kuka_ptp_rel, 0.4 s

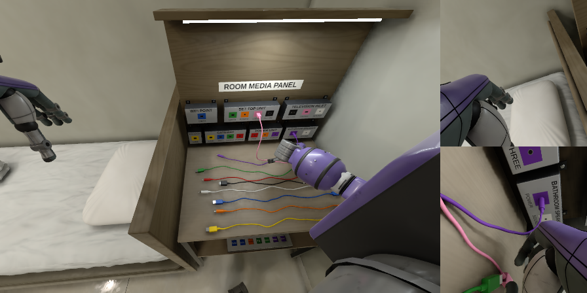R joints 17 50 -10 90 -6 -85 46, 344 -580 828, -43 -50 -75, 71 -70 5, 14, tips 17 26 106, 17 68 108, 6 43 74, -10 40 66. L joints 98 45 -50 122 63 -107 61, 468 152 1187, 0 0 -100, -100 0 0, 96, tips 15 12 123, 21 -106 124, 4 -106 125, -13 -107 122. Torso joints 484. Base. Head -27 46. Camera 130 -36 1376, 62 -31 -72, -45 -89 0

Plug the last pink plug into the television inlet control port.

R: PTP_REL {A1 -4.98, A2 2.05, A3 -0.53, A4 1.23, A5 -1.60, A6 6.51, A7 0.03}
